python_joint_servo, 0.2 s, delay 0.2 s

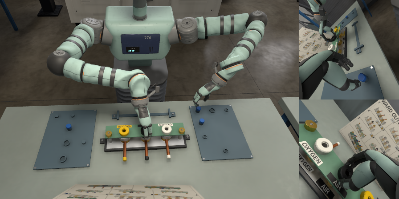R joints 104 40 -82 101 85 -87 108, 544 3 75, 1 0 -100, 99 13 1, 32, tips 12 16 104, 20 61 105, 5 62 104. L joints 85 103 -78 127 131 -50 -18, 409 258 77, 0 0 -100, -43 90 0, 35, tips 13 -15 105, 20 -63 105, 5 -63 105. Torso joints 197. Base. Camera 988 -31 771, -65 7 -75, 7 100 2
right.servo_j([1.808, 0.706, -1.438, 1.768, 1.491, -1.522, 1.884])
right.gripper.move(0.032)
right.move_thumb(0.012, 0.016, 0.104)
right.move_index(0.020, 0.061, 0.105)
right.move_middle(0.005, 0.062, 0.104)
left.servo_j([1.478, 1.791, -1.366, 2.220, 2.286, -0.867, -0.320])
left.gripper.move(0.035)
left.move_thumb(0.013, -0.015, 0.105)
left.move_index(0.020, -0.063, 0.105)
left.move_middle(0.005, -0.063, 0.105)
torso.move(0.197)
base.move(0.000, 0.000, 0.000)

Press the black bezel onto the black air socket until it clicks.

right.servo_j([1.817, 0.712, -1.436, 1.775, 1.509, -1.530, 1.884])
right.gripper.move(0.017)
right.move_thumb(0.015, 0.045, 0.094)
right.move_index(0.018, 0.047, 0.101)
right.move_middle(0.005, 0.048, 0.100)
left.servo_j([1.481, 1.796, -1.364, 2.225, 2.287, -0.868, -0.317])
